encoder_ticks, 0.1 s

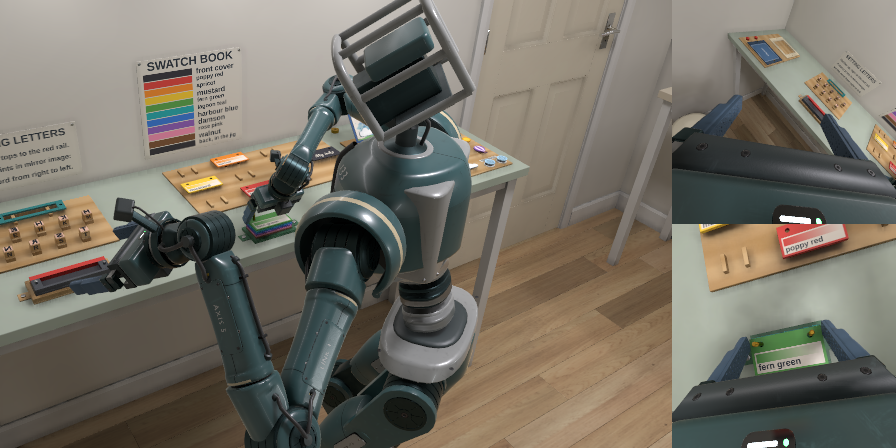R joints 89 39 -108 132 -129 98 130, 394 -186 43, 45 -32 -83, -57 -82 0, 99. L joints -14 61 65 136 77 -86 -149, 367 429 315, 88 0 -48, 9 -98 17, 110. Torso joints 376. Base. Camera -223 1080 934, 27 -79 -54, -93 -37 7
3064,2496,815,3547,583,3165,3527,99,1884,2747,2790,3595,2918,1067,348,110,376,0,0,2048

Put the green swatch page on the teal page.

3064,2496,815,3547,583,3165,3527,110,1884,2747,2790,3595,2918,1067,348,110,376,0,0,2048
